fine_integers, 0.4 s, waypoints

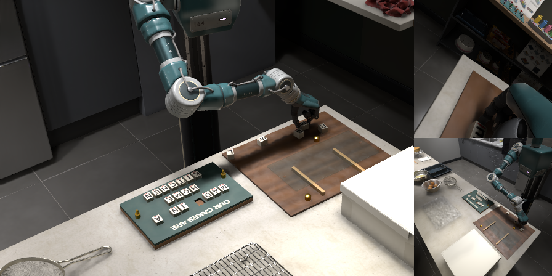R 244 276 33, 0 0 -100, -17 98 0, 14, tips 15 25 124, 15 65 126, 6 44 74, -10 40 66, -22 39 60. Base. Camera 1938 -491 1268, -80 20 -57, 29 95 -7
24434,27584,3287,2758,-31289,-17,1443,1534,2503,12446,1525,6541,12614,610,4350,7392,-974,4019,6598,-2158,3898,5960,0,0,0

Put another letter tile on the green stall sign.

24729,27009,6684,3037,-31257,-9,0,1624,3840,12128,1716,5217,12193,610,4350,7092,-974,4019,6298,-2042,3995,5621,0,-3,0
